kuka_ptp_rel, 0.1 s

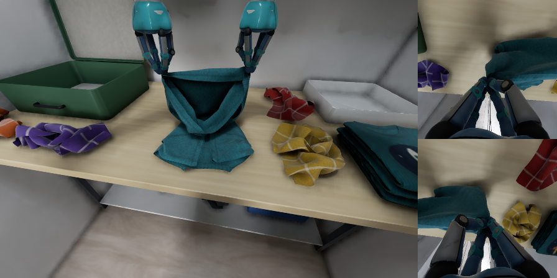R joints 97 24 -100 49 -66 76 -5, 589 -111 991, 0 0 -100, -71 -70 0, 0, tips 0 -8 117, 5 0 127, 0 5 127, -5 0 127. L joints 87 28 -78 58 -87 86 -3, 575 123 990, 0 1 -100, 65 -76 -1, 0, tips 0 8 124, 7 0 128, 0 -6 125, -6 0 124. Torso joints 494. Base. Head 0 40. Camera 162 0 1097, 77 0 -64, 0 -100 0

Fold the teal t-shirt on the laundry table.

L: GRIP(0.0)
